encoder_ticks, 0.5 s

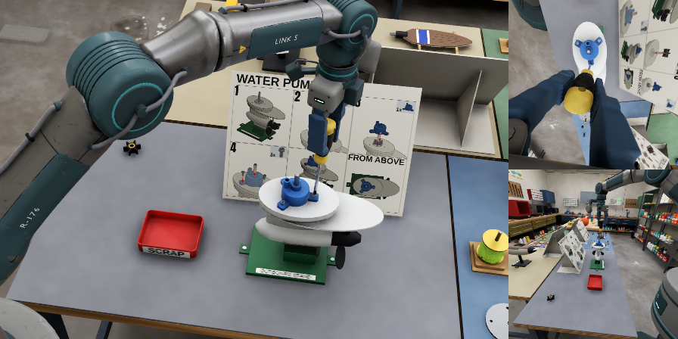R joints 27 45 56 -1 78 66, 648 -318 368, 0 -1 -100, 100 -5 0, 31. Torso joints 268. Base. Camera -182 -582 1192, 61 30 -73, 47 -88 3
2355,2560,2687,2041,2940,2799,31,268,0,0,2048

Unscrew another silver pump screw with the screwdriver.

2347,2553,2705,2048,2935,2054,0,267,0,0,2048
